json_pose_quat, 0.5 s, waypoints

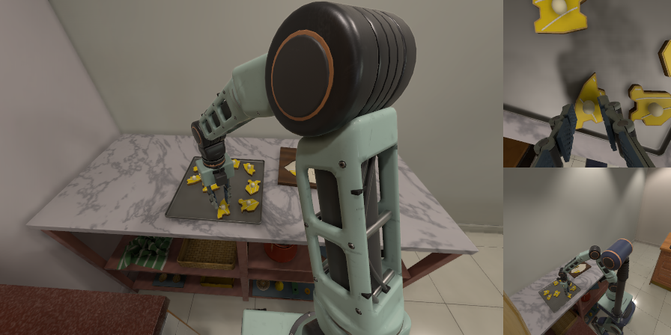R 404 272 57, 1 0 -100, 53 -85 0, 32. Base. Camera 3 140 583, 74 5 -67, 6 -100 0
{"arm": {"position": [0.404, 0.272, 0.057], "rotation": [0.001, 0.961, 0.277, 0.003], "gripper": 0.032}, "base": [0.000, 0.000, 0.000]}

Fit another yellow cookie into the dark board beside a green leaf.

{"arm": {"position": [0.404, 0.272, 0.041]}}
